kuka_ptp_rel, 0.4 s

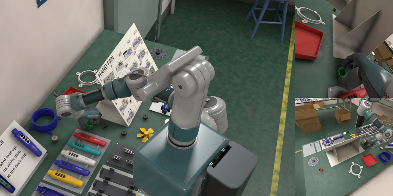R joints 71 14 -101 56 62 -98 148, 594 -138 772, 0 0 -100, -17 -98 0, 42, tips 15 18 124, 24 76 126, 7 76 126, -10 40 66, -21 39 60. Torso joints 712. Base. Camera -197 479 1963, 42 -55 -72, -76 -65 5

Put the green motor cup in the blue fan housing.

PTP_REL {A1 -0.08, A2 0.12, A3 -0.01, A4 0.04, A5 -0.07, A6 0.10, A7 -0.03}
GRIP(34.8)
SET_thumb({thumb_x -0.1, thumb_y 6.0, thumb_z 0.0})
SET_index({index_x 0.0, index_y -6.1, index_z -1.0})
SET_middle({middle_x 0.0, middle_y -6.6, middle_z -1.0})
